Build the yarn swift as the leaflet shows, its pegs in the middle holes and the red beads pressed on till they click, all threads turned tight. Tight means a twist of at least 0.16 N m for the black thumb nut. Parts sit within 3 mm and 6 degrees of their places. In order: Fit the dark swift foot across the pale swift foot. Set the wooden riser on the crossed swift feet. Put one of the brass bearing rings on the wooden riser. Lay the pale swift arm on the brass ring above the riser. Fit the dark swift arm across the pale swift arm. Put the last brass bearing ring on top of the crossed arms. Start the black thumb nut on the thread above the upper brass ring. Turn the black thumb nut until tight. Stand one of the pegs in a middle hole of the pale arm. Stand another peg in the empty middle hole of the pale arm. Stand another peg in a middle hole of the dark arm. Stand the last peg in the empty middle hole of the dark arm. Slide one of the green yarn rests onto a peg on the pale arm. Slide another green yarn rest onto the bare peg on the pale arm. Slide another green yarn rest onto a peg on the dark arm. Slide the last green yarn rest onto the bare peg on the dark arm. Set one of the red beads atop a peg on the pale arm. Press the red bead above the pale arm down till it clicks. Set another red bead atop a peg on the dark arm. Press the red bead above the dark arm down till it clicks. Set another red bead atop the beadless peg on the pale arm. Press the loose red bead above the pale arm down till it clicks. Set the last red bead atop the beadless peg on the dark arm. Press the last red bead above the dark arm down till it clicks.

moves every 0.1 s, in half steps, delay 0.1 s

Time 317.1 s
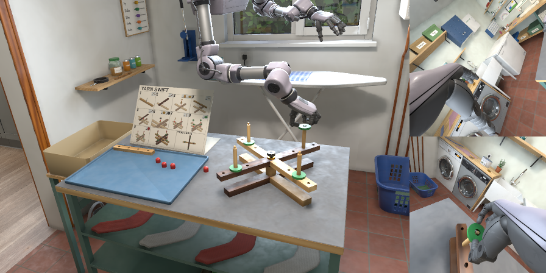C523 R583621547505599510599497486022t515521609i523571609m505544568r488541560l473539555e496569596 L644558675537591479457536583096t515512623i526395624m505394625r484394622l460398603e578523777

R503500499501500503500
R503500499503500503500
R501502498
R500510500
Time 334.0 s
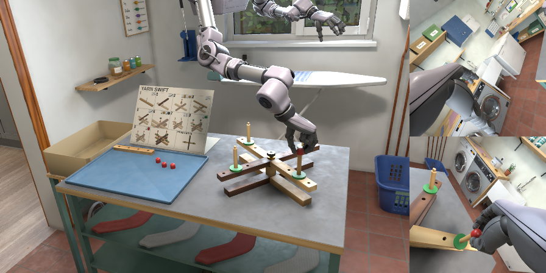C523 R565618495498600497599502513020t515529624i522563625m505565625r488543556l472540551e500550556 L644558675537591479457536583096t515512623i526395624m505394625r484394622l460398603e578523777

Rr500499505l500499504
Rr500499505l501498505
R501488498503500497500t500499501r500499505l500499505
R499478497506502494500r500499505l500499504
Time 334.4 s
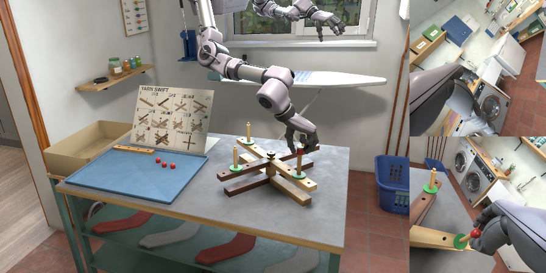C523 R565618495498600497599502513026t515527624i522568625m505568625r488542560l473538555e500550556 L644558675537591479457536583096t515512623i526395624m505394625r484394622l460398603e578523777

R498474495511502493500r500499504l500500503
R497480497514500490500
R499482497514500490500
R499484497511502491500
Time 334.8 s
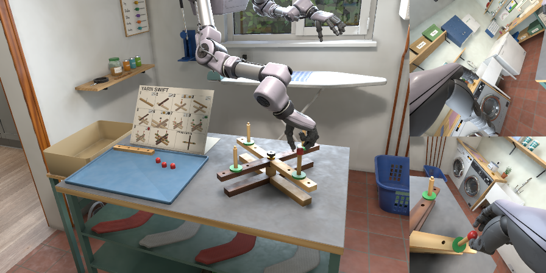C523 R565614495504600504599496512027t515526625i522568625m505568625r489540566l473537559e498548553 L644558675537591479457536583096t515512623i526395624m505394625r484394622l460398603e578523777

R500490500508502494500
hold
hold
hold
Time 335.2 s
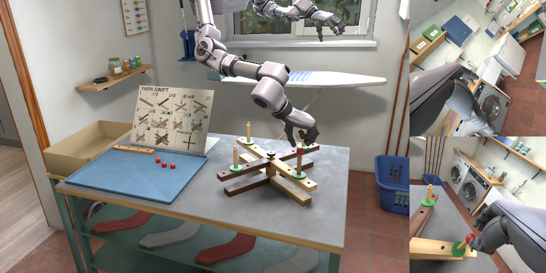C523 R565612495508599510599491511027t515526625i522568625m505568625r489540566l473538559e498546551 L644558675537591479457536583096t515512623i526395624m505394625r484394622l460398603e578523777

Rt500504500i500497500m500497500
Rt500506500i500496500m500495500
Ri500496500
Rt500505500i500496500m500495500
Rt500505500i500496500m500495500
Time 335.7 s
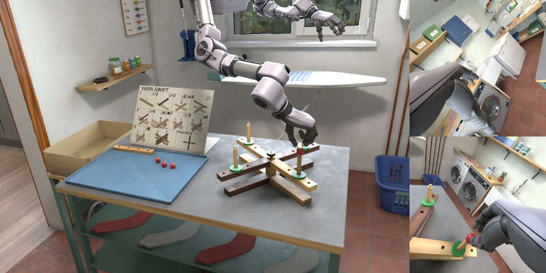C523 R565612495508599510599491511018t515531625i522564625m505563625r489540566l473538559e498546551 L644558675537591479457536583096t515512623i526395624m505394625r484394622l460398603e578523777

Rt500505500i500496500m500495500
Rt500504500i500495500m500495500
Ri500495500
Rt500504498i500498499m500498499
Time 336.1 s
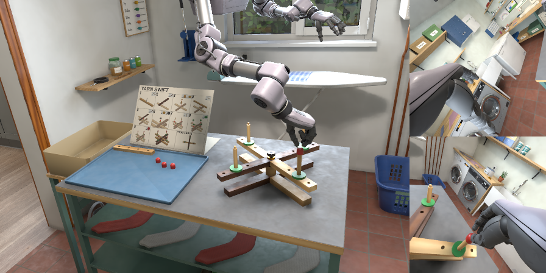C523 R565612495508599510599491511005t515537625i521558625m505557625r489540566l473538559e498546551 L644558675537591479457536583096t515512623i526395624m505394625r484394622l460398603e578523777

Rt501512496i500495498m500495498r500500498l500500498
Rt500499500i500499500m500500501r500500501l500500501
R500502500i500500501m500501501r500500501l500500501
R500504500m500502501l500500501
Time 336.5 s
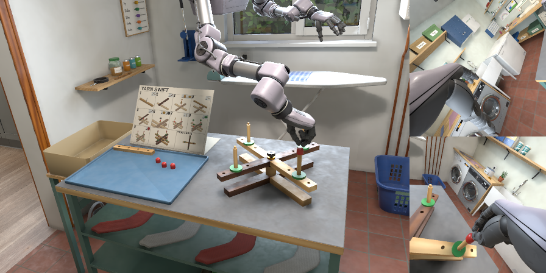C523 R565612495508599510599491511000t515541623i521555625m505554625r489540566l473537559e498546551 L644558675537591479457536583096t515512623i526395624m505394625r484394622l460398603e578523777

R500504500t500498501
R500504500
R500504500
R500506500
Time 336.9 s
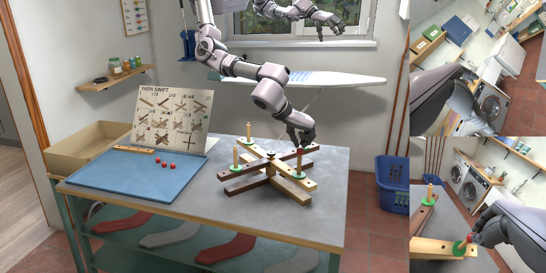C523 R565613495508599510599491511003t515538624i521556625m505555625r489540566l473538560e498546551 L644558675537591479457536583096t515512623i526395624m505394625r484394622l460398603e578523777

R500508500
R501512496
R502514494
R504516493
